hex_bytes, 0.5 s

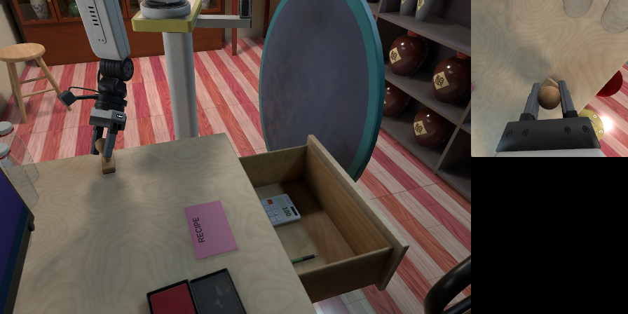R -294 442 575, -17 77 -61, -87 16 46, 29. Camera 683, 1 62 78, 100 -1 0

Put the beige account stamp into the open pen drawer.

8CA6B16598737E5771FFF
